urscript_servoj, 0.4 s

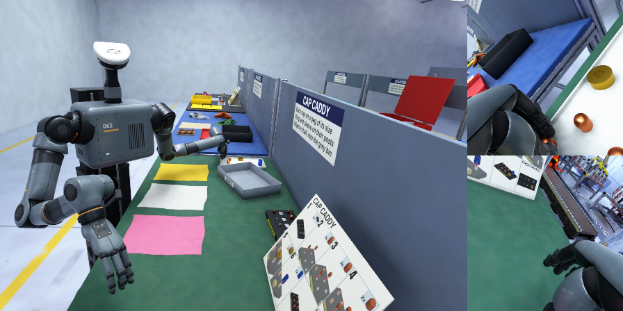R joints 13 27 -7 118 19 -89 21, 568 -274 130, 0 0 -100, 100 0 0, 96, tips 17 -13 122, 29 106 123, 6 107 125, -18 107 121. L joints -29 19 71 90 5 -69 45, -71 788 25, -3 5 -100, 41 -91 -6, 8, tips 17 -35 124, 25 -59 125, 6 -60 125, -13 -40 59. Torso joints 667. Base. Camera 1164 -517 665, -62 71 -33, 74 67 6
servoj([0.2312, 0.4750, -0.1209, 2.0559, 0.3400, -1.5540, 0.3721]) # right
rq_move(0) # right
set_thumb([0.017, -0.013, 0.122]) # right
set_index([0.029, 0.106, 0.123]) # right
set_middle([0.006, 0.107, 0.125]) # right
set_ring([-0.018, 0.107, 0.121]) # right
servoj([-0.5021, 0.3284, 1.2428, 1.5676, 0.0921, -1.1980, 0.7778]) # left
rq_move(234) # left
set_thumb([0.017, -0.035, 0.124]) # left
set_index([0.025, -0.059, 0.125]) # left
set_middle([0.006, -0.060, 0.125]) # left
set_ring([-0.013, -0.040, 0.059]) # left
set_torso([0.667])
set_base([0.000, 0.000, 0.0000])

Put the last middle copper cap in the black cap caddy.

servoj([-0.5162, 0.3503, 1.2605, 1.6129, 0.1238, -1.2647, 0.7555]) # left
rq_move(255) # left
set_thumb([0.018, -0.044, 0.121]) # left
set_index([0.025, -0.056, 0.123]) # left
set_middle([0.006, -0.056, 0.123]) # left
set_ring([-0.013, -0.041, 0.057]) # left
set_base([0.000, 0.000, 0.0002])
